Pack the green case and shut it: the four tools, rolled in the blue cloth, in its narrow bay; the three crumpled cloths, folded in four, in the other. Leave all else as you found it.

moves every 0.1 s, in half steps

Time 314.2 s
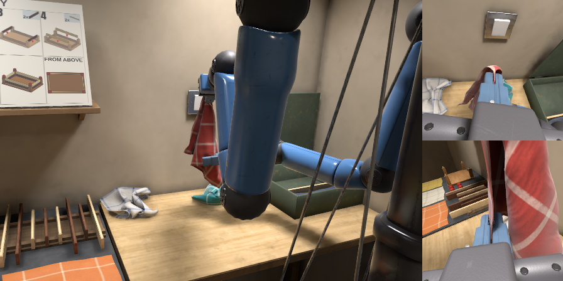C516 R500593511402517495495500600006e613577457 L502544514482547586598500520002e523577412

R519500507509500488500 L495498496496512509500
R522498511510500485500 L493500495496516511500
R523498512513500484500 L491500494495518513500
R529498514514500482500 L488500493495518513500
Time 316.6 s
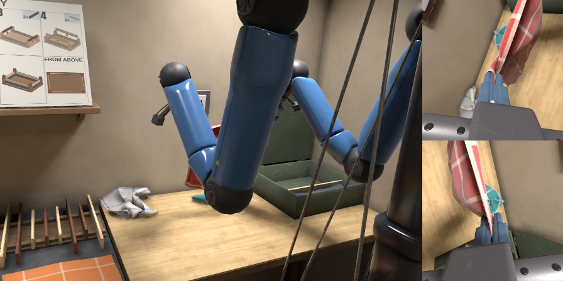C516 R535568528452581533468448580006e604574466 L492567506519572567552551431002e515576415

L500502500499502502500
L500500500
hold
hold
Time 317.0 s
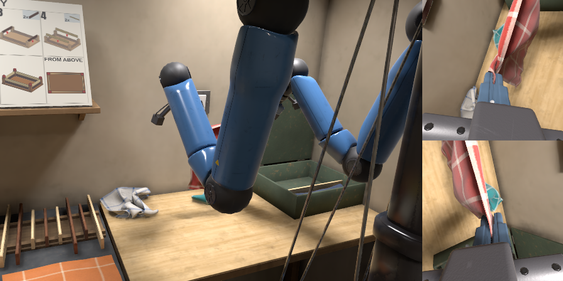C516 R535568529453581534468448579006e604574466 L492567506519572567551551431002e515576415

hold
hold
hold
hold
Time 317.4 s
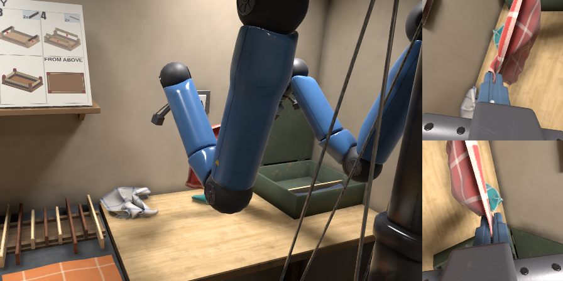C516 R535568529453581534468448579006e604574466 L492567506519572567551551431002e515576415

hold
hold
hold
hold
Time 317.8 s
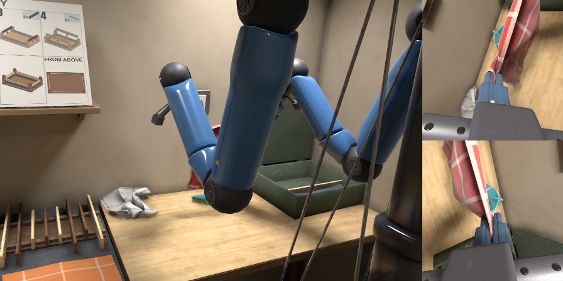C516 R535568529453581534468448579006e604574466 L492567506519572567551551431002e515576415

hold
hold
hold
hold
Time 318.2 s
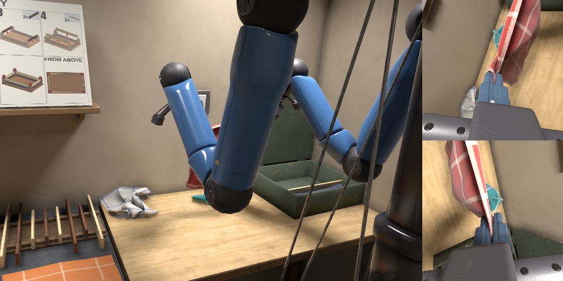C516 R535568529453581534468448579006e604574466 L492567506519572567551551431002e515576415

hold
hold
hold
hold
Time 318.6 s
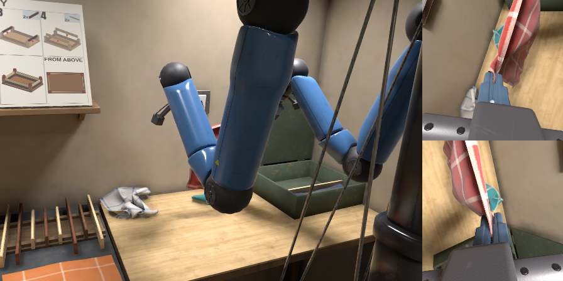C516 R535568529453581534468448579006e604574466 L492567506519572567551551431002e515576415

hold
hold
hold
hold
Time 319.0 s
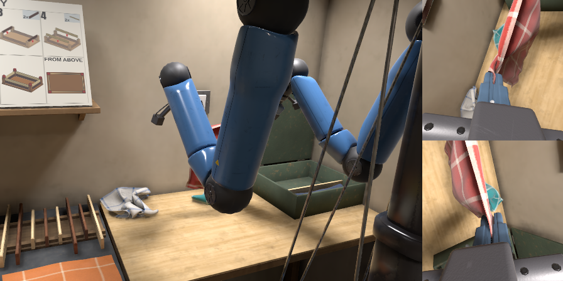C516 R535568529453581534468448579006e604574466 L492567506519572567551551431002e515576415

hold
hold
R501500498
R501508498 L500508496
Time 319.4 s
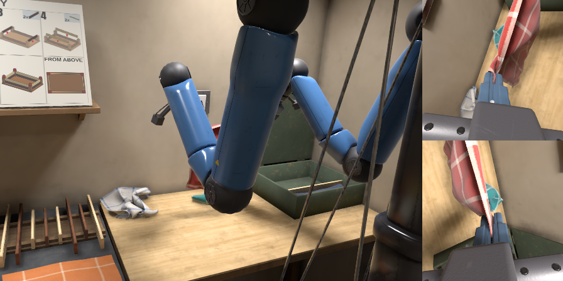C516 R535568528453581534468448579006e604574466 L492567506519572567551551431002e515576415

R501516496 L499516493497500501500
R501522492 L497522490497500503500
R503526488499500502500 L498526488497500503500
R506532485497498501500 L500534483497498503500
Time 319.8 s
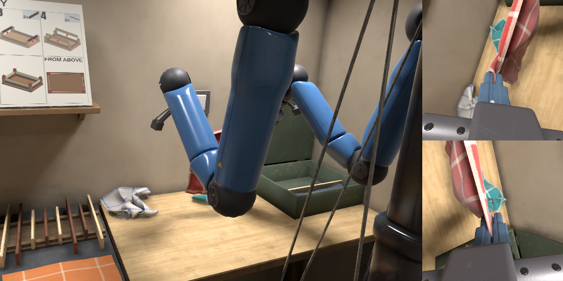C516 R536573527452581534468448579006e607575463 L492572504519573565551550430002e516576412

R510538480 L503540477497498503500
R514540475498500499500 L509542473497500501500
R516540470497500497500 L513540468496500500500
R520538465499500493500 L515538463496500500500
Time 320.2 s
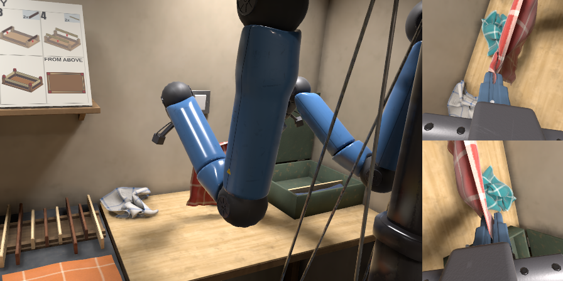C516 R538582522453582532467450580006e613577456 L494581499518575564551548429002e522578404

R522536461500502494500 L518538460
R522536461500502496500 L520538461498500499500
R522536461498500495500 L520536461496502499500
R522536461 L518536460496502500500
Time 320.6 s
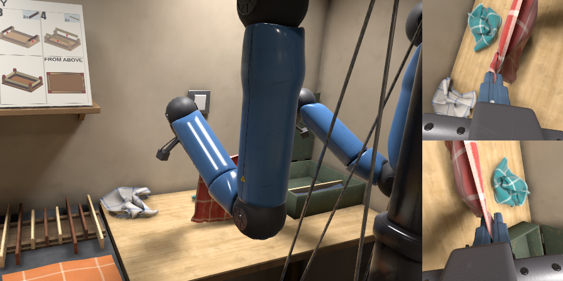C516 R543590513458585532465452581006e621578448 L498590490520576562551546427002e529578394

R520536461496500499500 L518538460496500500500
R520536461 L518538460496500499500
R522536461496498499500 L518536460496500499500
R522536461496498499500 L520536461
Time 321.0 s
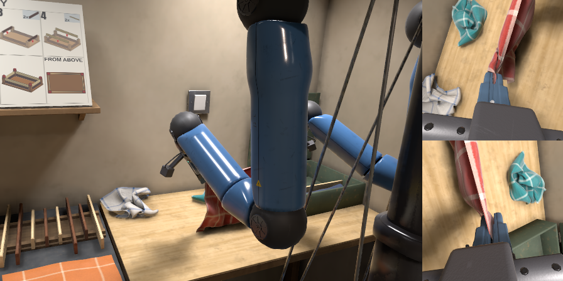C516 R547599505459586530464454581006e630577441 L502598482521577560551544426002e536576385

R520536461496500499500 L520538461496502500500
R520536461496500499500 L517538462
R521538463496500499500 L517538464496500499500
R521540463496498499500 L517540464494500498500
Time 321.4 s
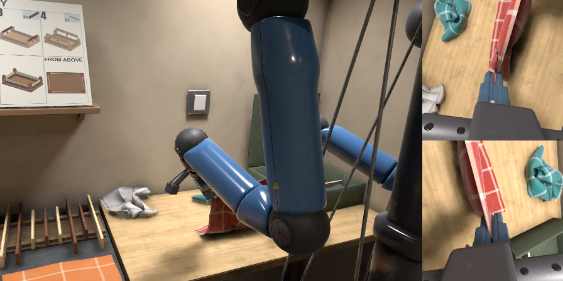C516 R551607496460587528464457583006e638575436 L507607473522578558551542425002e542574377

R519540464494498498500 L517542464
R518544466494500498500 L516544465496502500500
R517546468494500498500 L514544469494502500500
R517546468493498497500 L514546469493502497500
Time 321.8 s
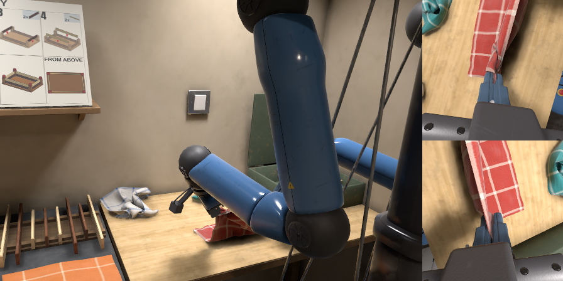C516 R555617489461589525462460584006e645573433 L511616466524580555550538422002e547571372

R517546468493498497500 L514546469493502497500
R517542468494500498500 L514544469494502498500
R518538466494500498500 L515540467494500500500
R519534464494498498500 L516534465494500500500
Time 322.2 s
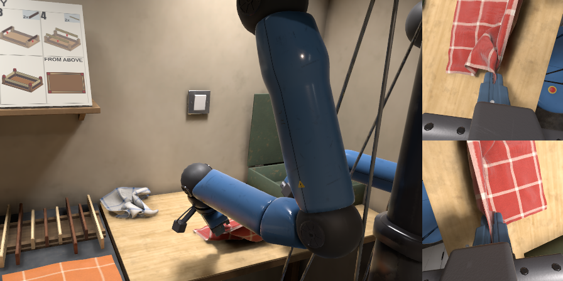C516 R559626482463591521461465585006e650572432 L514626459526582551550533420002e551569369

R519530464494498498500 L514526469
R516524470494500498500 L507512483498500499500
R513516477
R508508486 L498500499
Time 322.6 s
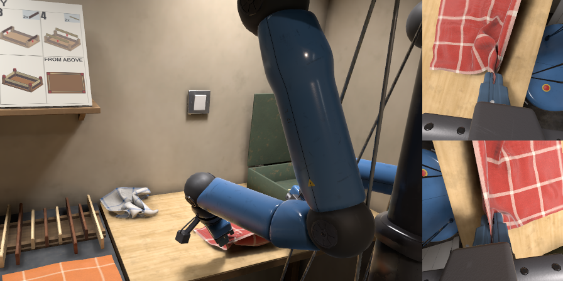C516 R562632476465592518460468586006e655570432 L516629455527583549550532420002e554568368

hold
L497500501
hold
hold
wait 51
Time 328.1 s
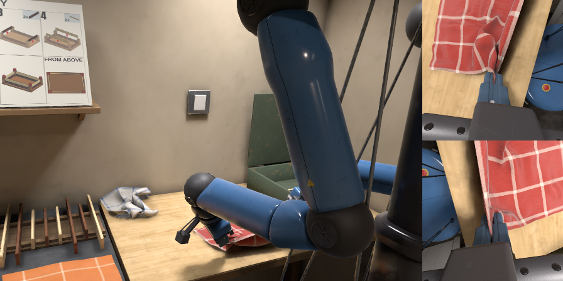C516 R562632475465592518460468586006e656570433 L516630455527583549550532420002e554568368

R501492509497498497500 L498492510494496498500
R499486519497498492500 L497484518489490496500
R497480529496496490500 L496476526486484492500
R497478535495496485500 L496474533483480489500
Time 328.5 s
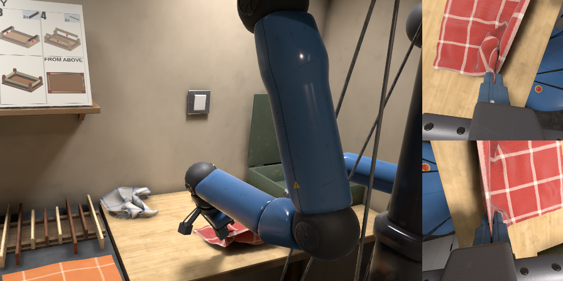C516 R562629480470594514456473586006e650572432 L516626459527585545559522422002e549569368

R496478537495496485500 L493472538481478488500
R496478537494496487500 L494472541483478489500
R495476539491494490500 L495470539483480489500
R493476538490494492500 L494472536484482487500
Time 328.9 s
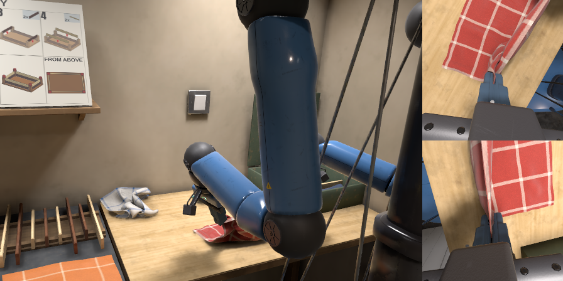C516 R561624488479597508451482585006e638575435 L515620467528589537572506431002e539574375

R491482538490496492500 L493478538484482487500
R489490539490496494500 L491488539482484486500
R486500540488496493500 L488500540482488486500
R486508540487496490500 L486508542482490486500
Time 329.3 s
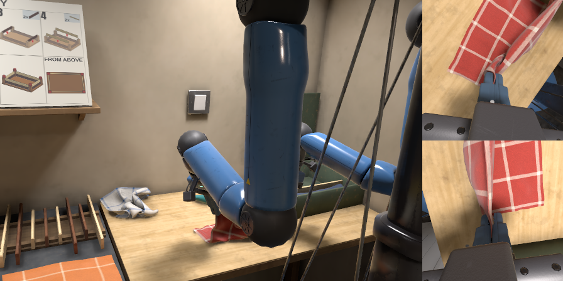C516 R558623497484599498447493585006e627578443 L512618476533590528579489440002e531577388

R485512537487496490500 L485514537484492487500
R484514535487496490500 L485518533483494489500
R484520530485498490500 L484526528482498491500
R483526526485500490500 L486532525485504490500
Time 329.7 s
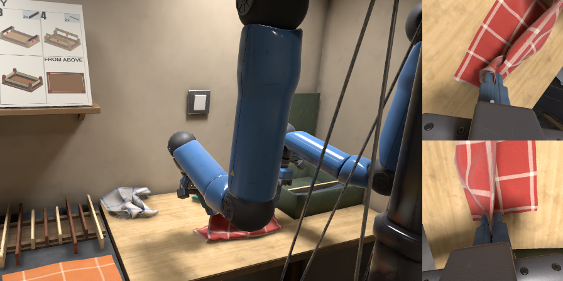C516 R555627504492599486445507583006e616577454 L509624483541590517579475444002e524578402

R483530526484500491500 L485536522487504490500
R484532524484498491500 L486536520486504492500
R487532523485498490500 L488536519486504492500
R488532519487498490500 L489536517487504490500
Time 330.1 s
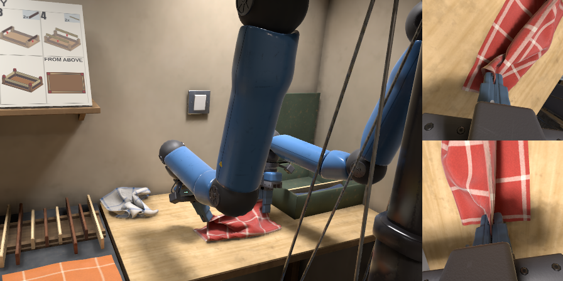C516 R551634510500597474446522581006e606575464 L506632488548588506575463445002e517576413

R490526515490500494500 L490532513490502494500
R494520510491500494500 L494522510493502495500
R496510505 L499510504
L500502500498500499500
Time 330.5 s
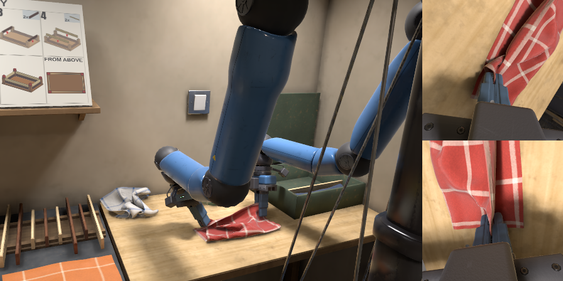C516 R550638512503595469446528579006e601572471 L505636490551586501573458446002e514574420

hold
hold
hold
hold
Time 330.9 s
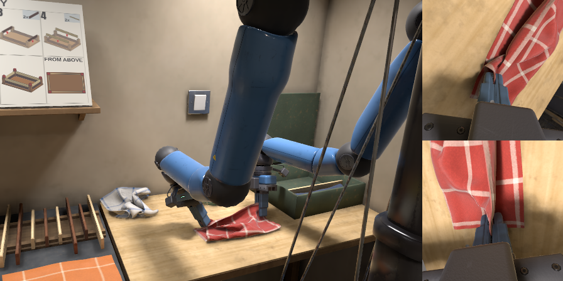C516 R550638511503595469446528580006e601572470 L505636490551586501573457446002e513574420

hold
hold
hold
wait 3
R503496499502500501500 L501494496497492501500
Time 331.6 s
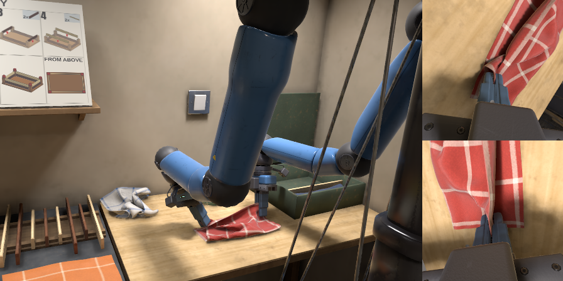C516 R550638511503595469446528580006e601572470 L505636490551586501573457447002e513574420

R504490495504500501500 L503488493496484505500
R505486493505500504500 L506482490493476506500
R506484491505500504500 L510478487491470507500
R506484490505500504500 L508480486491468507500
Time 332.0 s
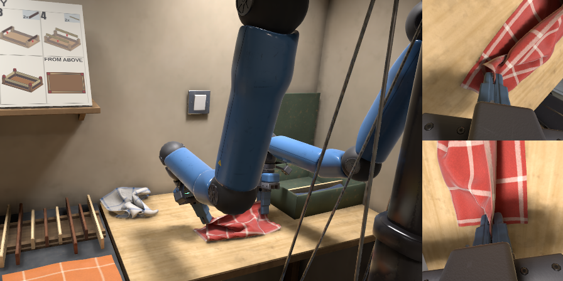C516 R551635510501596473446523581006e604574467 L506632487545589506584459465002e517576415

R506484490507500505500 L508480486491468507500
R506486490507502505500 L508482486490468509500
R506486491506502502500 L510482487488470508500
R506486491506500502500 L510484487489470506500
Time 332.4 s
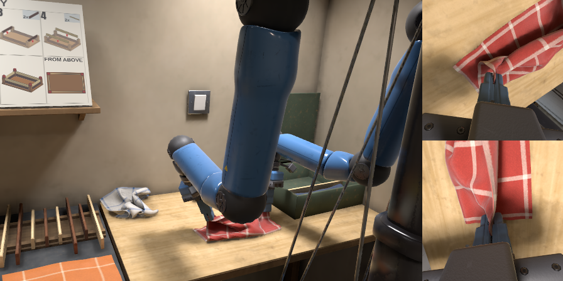C516 R552632508498597478446517582006e608575463 L508628484538592508592463490002e521577408

R506488490507500505500 L508484486491468507500
R506488490507500505500 L509486484493468506500
R507488488505500504500 L510486485495466502500
R507488488505500504500 L510486485495466502500
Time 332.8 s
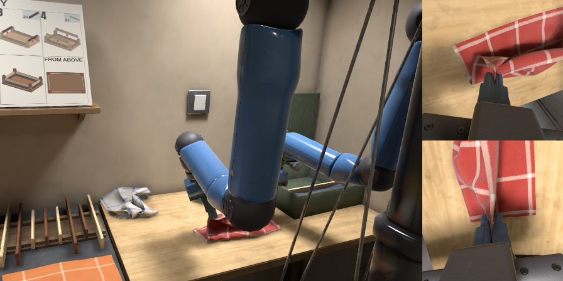C516 R554629505494598482445512583006e611577458 L510625481532594513593466516002e524578402

R509490488507502503500 L510488485495466502500
R508490490507502503500 L510488485495466502500
R507490488507500505500 L513488484496466500500
R507490488507500505500 L513488484496468500500
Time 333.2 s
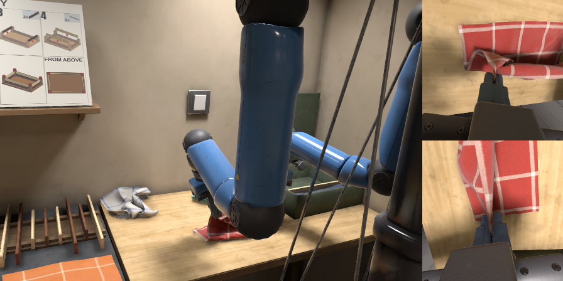C516 R556627503491599488445505584006e616577454 L513622477527595517585469541002e527578395

R509490488505500504500 L510490485495468502500
R507490488505500504500 L510490485495466502500
R506492490507500505500 L508490486495466502500
R506494490507500505500 L508492486496466500500
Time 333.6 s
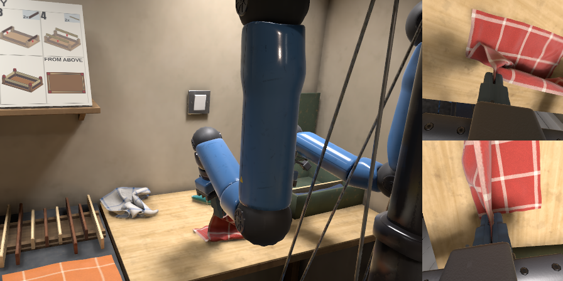C516 R557625500487599493445499584006e620578449 L515620474521596519572472563002e529577389

R506496490505502504500 L508494486496466500500
R506496491506502502500 L508496486496466500500
R507496492504500501500 L510496487496466499500
R507496492504500501500 L510496487497466497500
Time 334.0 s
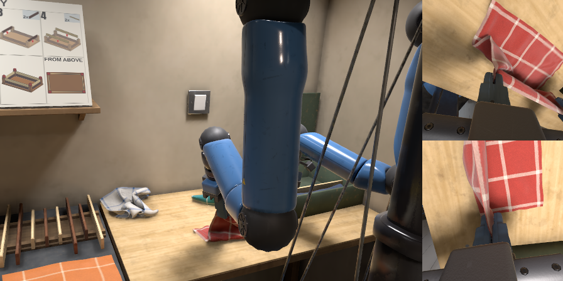C516 R559624498485599496446495584006e623578446 L517619471516596521553474581002e530576384

R506496490503500503500 L508496486498466495500
R506496490503500503500 L508496486500466496500
R506496491504500501500 L508496486499466497500
R506498491504500501500 L507496488497466497500
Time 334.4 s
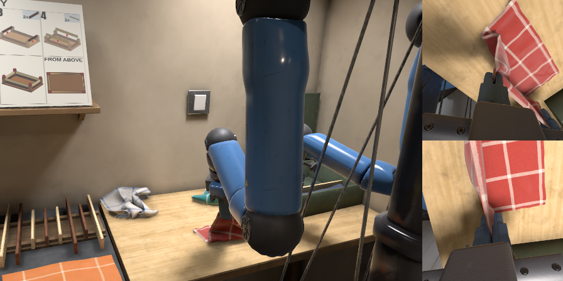C516 R560623496484599499446492584006e626578443 L519618468513596524529473592002e531575378

R505498493 L506496490497466497500
R504498495503500503500 L504498491497466497500
R504498495 L503498493499468497500
R503498497502500501500 L502498494499480497500
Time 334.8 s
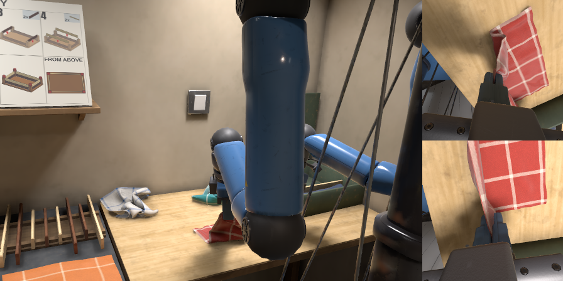C516 R561623495482598501446490584006e629577441 L520618466509596525505474596002e531574375

hold
L500500500500500500500
hold
hold
R500500500
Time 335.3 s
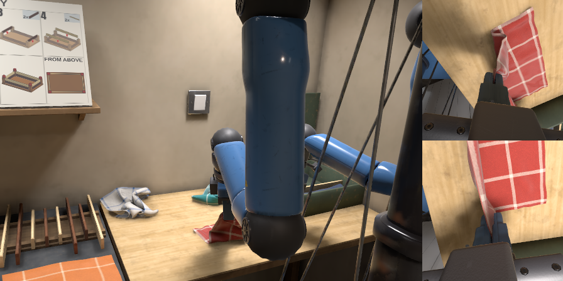C516 R561623495482598501446489584006e629577441 L520618466510596525504474596002e531574374

L498500499500494500500
L499500497499480497500
L500500500498470495500
L497500503496468494500
